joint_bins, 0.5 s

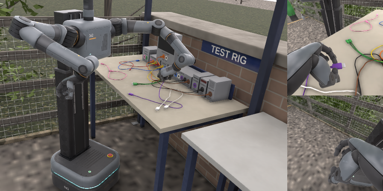R joints 74 110 -94 120 -85 103 44, 282 -437 992, 5 -47 -88, -97 18 -15, 19, tips 17 22 108, 26 71 109, 6 44 75, -13 40 66. L joints 83 58 -106 68 -54 98 67, 474 270 937, -22 39 -89, 77 63 8, 3, tips 16 -32 108, 25 -58 110, 6 -45 64, -14 -43 56. Torso joints 676. Base. Camera 1206 -1253 1568, -46 79 -41, 85 53 7

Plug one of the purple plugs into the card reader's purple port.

128 128 128 128 128 128 128 50 128 128 128 128 128 128 128 128 128 128 128 128 134 94 115 68 80 150 16 0 128 128 128 128 128 128 128 128 128 128 128 128 128 128 128 128
